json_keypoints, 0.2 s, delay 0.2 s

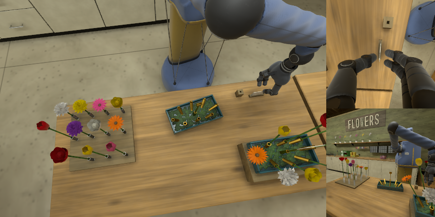R 637 76 885, 0 0 -100, -98 18 0, 20, tips 0 -22 177, 15 20 178, -15 21 178. Base. Camera 869 -557 1711, -33 11 -94, 33 95 -1
{"arm": {"points": [637.1, 76.6, 1005.4, 656.9, 72.8, 885.4, 617.5, 80.2, 885.3], "thumb": [0.0, -22.0, 176.8], "index": [15.2, 20.5, 178.1], "middle": [-15.2, 20.5, 178.2]}, "base": [0.0, 0.0, 0.000]}

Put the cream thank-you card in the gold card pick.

{"arm": {"points": [637.4, 77.0, 995.4, 657.4, 73.5, 875.4, 618.1, 80.8, 875.3], "thumb": [0.0, -22.1, 176.7], "index": [15.2, 19.9, 178.0], "middle": [-15.2, 20.0, 178.1]}, "base": [0.0, -0.1, 0.000]}
